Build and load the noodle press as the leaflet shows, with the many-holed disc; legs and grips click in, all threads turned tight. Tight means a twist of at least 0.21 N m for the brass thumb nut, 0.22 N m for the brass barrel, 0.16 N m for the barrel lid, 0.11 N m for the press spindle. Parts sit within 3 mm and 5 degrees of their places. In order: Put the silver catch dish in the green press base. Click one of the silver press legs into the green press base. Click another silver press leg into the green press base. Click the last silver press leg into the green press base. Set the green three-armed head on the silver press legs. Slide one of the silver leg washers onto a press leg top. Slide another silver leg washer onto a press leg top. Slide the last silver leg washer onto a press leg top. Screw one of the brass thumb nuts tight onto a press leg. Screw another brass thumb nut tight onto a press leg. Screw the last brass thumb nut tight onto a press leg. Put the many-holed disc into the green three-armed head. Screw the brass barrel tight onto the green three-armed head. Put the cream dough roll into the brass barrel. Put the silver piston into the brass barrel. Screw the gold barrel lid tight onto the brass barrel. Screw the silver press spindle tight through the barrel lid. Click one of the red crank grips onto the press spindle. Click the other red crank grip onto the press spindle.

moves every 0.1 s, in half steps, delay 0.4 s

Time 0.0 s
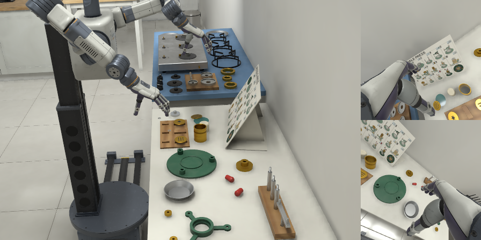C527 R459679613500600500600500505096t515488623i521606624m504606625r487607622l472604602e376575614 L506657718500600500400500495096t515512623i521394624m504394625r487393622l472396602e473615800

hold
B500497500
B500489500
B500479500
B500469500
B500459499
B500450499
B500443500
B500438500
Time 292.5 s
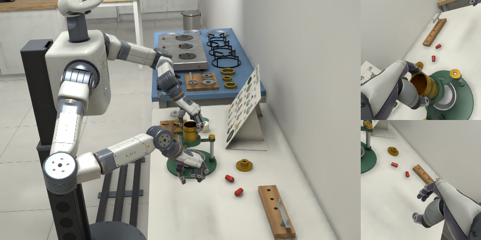C527 R496716554500600499596500529039t515520624i523573626m506573625r490540566l478540559e403671502 L496714641500600500409500541054t515488624i524419625m506419625r490460563l479460557e462670734

L500500498498538500500t504454485m500522493r500499497l500499498e500472518
L500500498500538500500
L500500498500538500500
L500500498500540500500r499499498l500499498
L500500500500538500500
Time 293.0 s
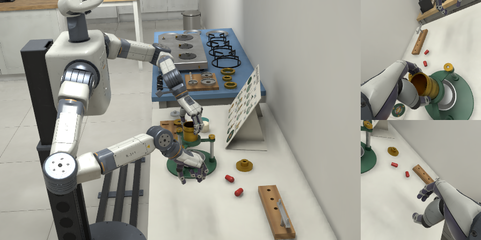C527 R496716554500600500596500529039t515520624i523573626m506573625r490540566l478540559e403671502 L496714641500600500430500571053t515488625i524420625m505420625r491460559l479460554e461666739

L500500500498538500500
L500500498498538500500r500498499
L500500498500538500500
L500500498500538500500
L500500498500540500500
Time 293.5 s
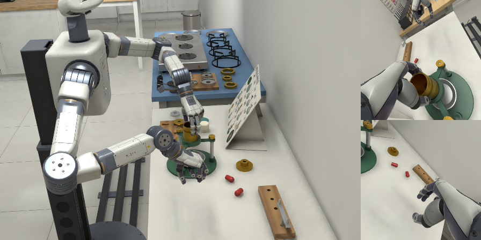C527 R496716554500600499596500529039t515520624i523573626m506573625r490540566l478540559e403671502 L496714641500600500456500590053t515488625i524420625m505420625r490458556l478458551e462659741

L500500500500540500500
L500500500500538500500
L500500498500538500500
L500498498500538500500
L500498500500540500500t501455485
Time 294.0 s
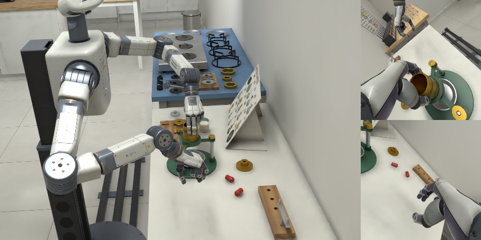C527 R496716554500600499596500529039t515520624i523573626m506573625r490540566l478540559e403671502 L496714641500600500494500600053t515488625i524420625m506420625r490457556l478458551e464657740

L500500500500540500500
L500500500500538500500
L500498500500538500500
L500498500500538500500e517494472
L500498500500530500500
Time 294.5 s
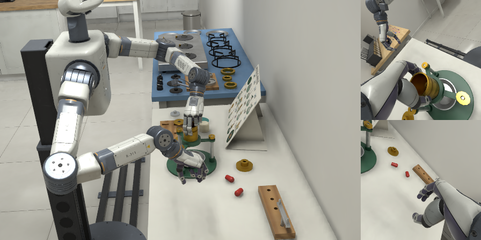C527 R496716554500600499596500529039t515520624i523573626m506573625r490540566l478540559e403671502 L496714641500600500530500596053t516488625i524419625m505420625r490457556l478458551e467659735

L498498500500520500500
L498500500500492500500t497455485i499525495
hold
hold
L500500500
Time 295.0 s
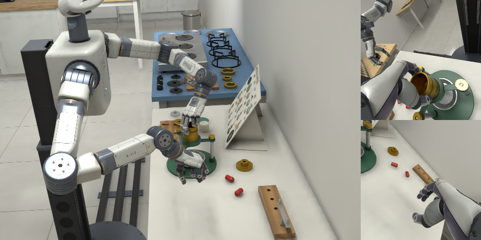C527 R496716553500600499596500529039t515520624i523573626m506573625r490540566l478540559e403671502 L497714641500600500557500582053t519488624i523419625m505421625r490457556l478458551e471659728

hold
Lt498474495i499514498m501512497
L500500500500504500500t500498500i500501500m500501500
Lt500502500i500498500m500498500
Lt500504500i500496500m500496500
